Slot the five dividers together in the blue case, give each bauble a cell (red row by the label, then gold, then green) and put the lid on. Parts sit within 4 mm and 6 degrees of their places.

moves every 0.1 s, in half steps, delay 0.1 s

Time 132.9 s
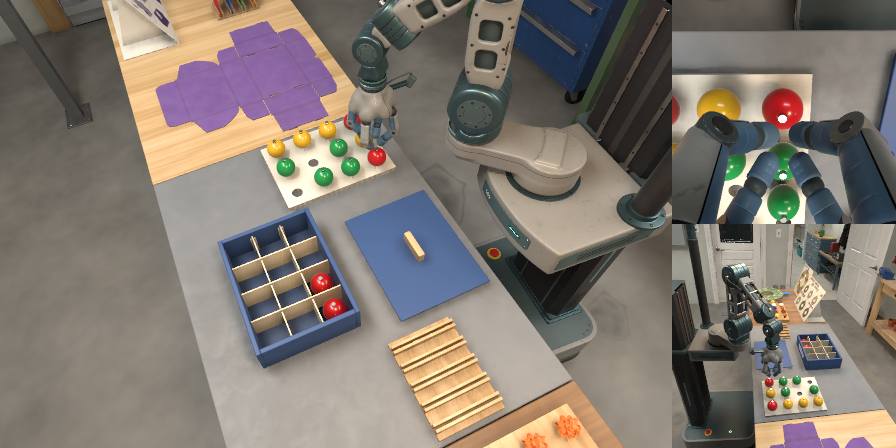C554 R511702463500600499462499407019t500481657i519500657m500520658r480500658e561589441

R509518505
R519538510
R517546510
R505538505e479504538
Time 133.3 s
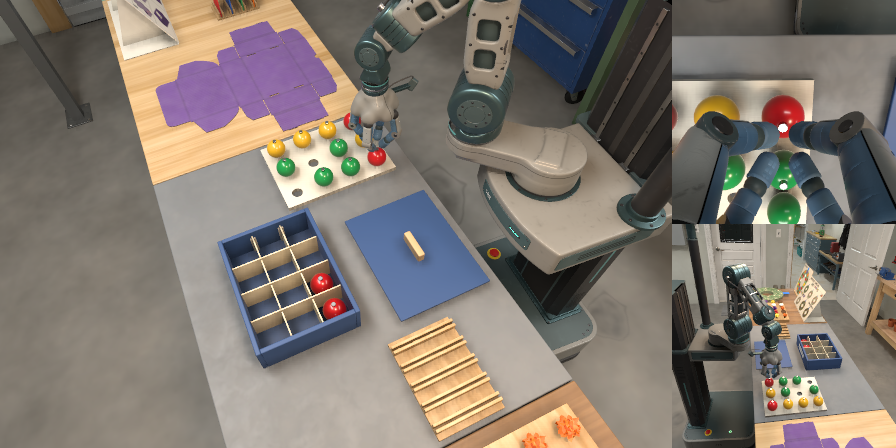C554 R513705464500600500462500407019t500481657i519500657m500520658r480500658e560589443

R502522500e492504533
Re500502514
R500500498
hold
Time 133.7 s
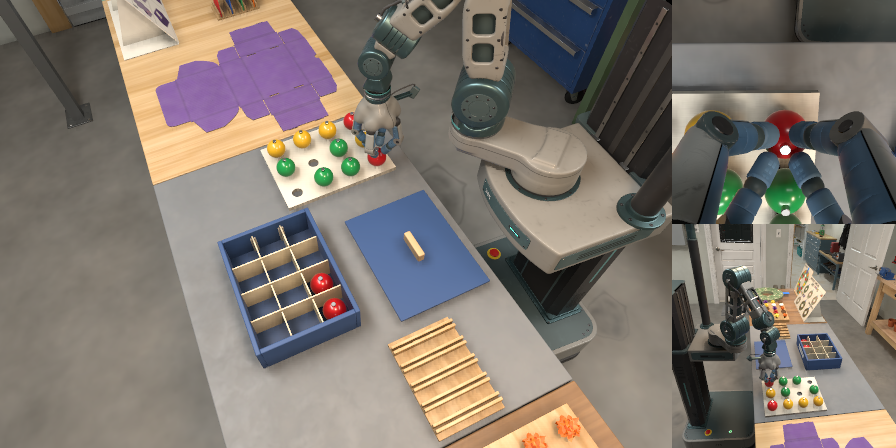C554 R514711464500600500462500407019t500481657i519500657m500520658r480500658e557590448

Rt500504501i495500500m500495500r506500500
hold
Rt500505500i495500500m500495500r506500500
Rt500506500i495500500m500494500r506500500
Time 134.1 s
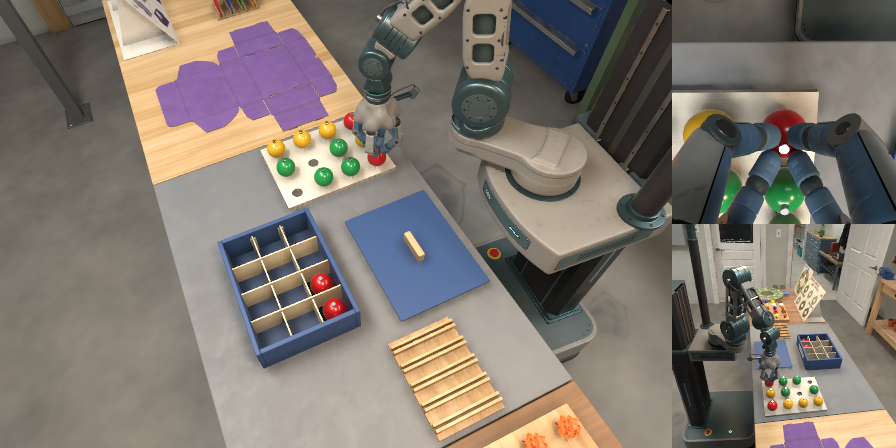C554 R514711464500600500462500407014t500484658i516500657m500517658r484500658e557590448

Rt500506499i499500500m500494500r501500499
Rt500502498i497500498m500497498r504500497
Rt500503498i497500498m500496497r505500497
Rt500502498
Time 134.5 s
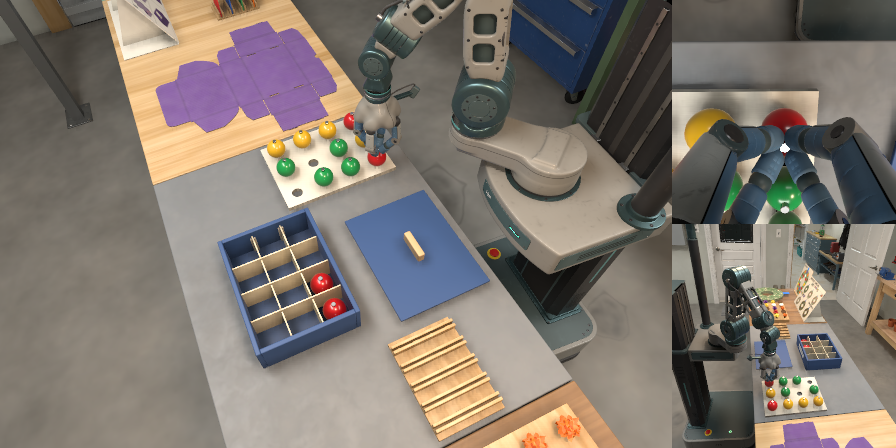C554 R514710464500600500462500407008t500487658i514500657m500514658r487500657e557590448

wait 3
R500500500
R500498500
R500492500
R500468500
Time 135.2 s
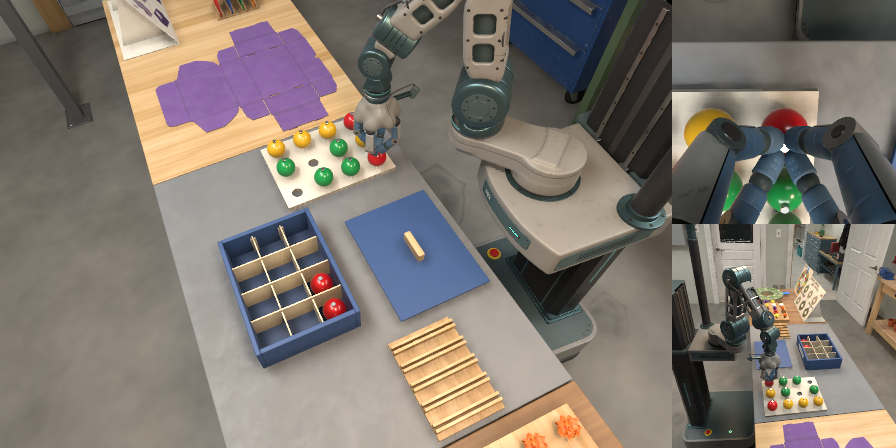C554 R514710464500600500462500407007t500487657i513500657m500513657r488500657e557590448

R498440496
R492418483
R480410463
R466432435
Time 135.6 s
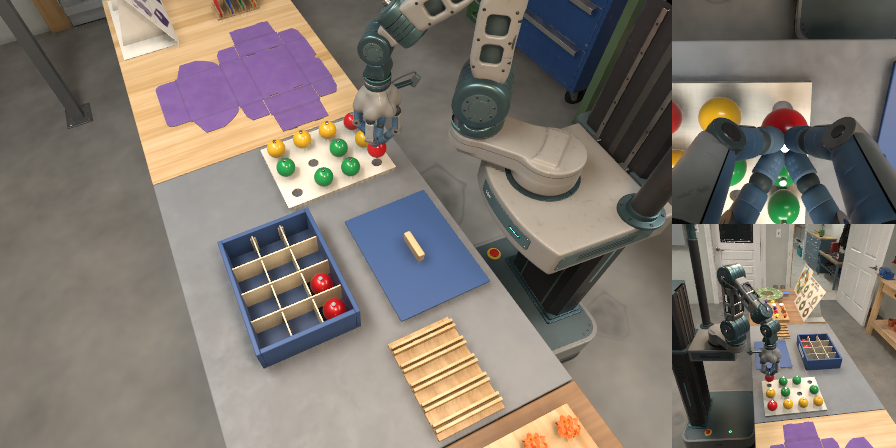C554 R513699463499600500462500407007t500487657i514500657m500513657r488500657e567589444

R452464412
R446488401
R444496399
R446498397
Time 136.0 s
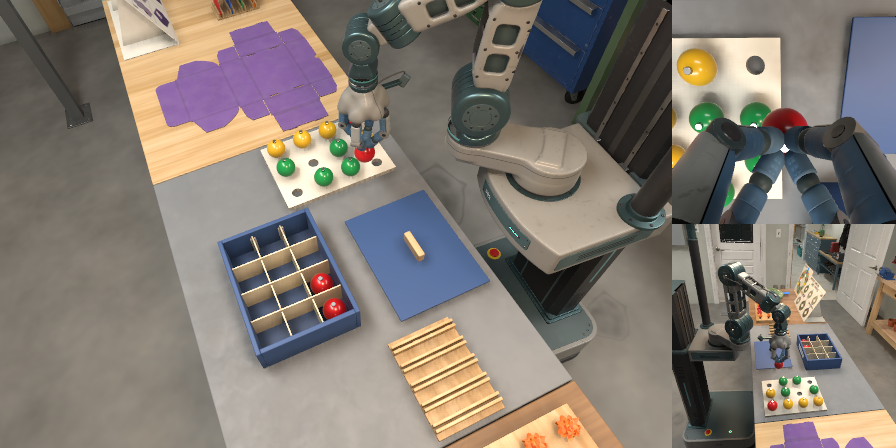C554 R504689446500600500462500407007t500487657i513500657m500513657r488500657e566589437

R444500397
R444500399
R446500399
R446500399
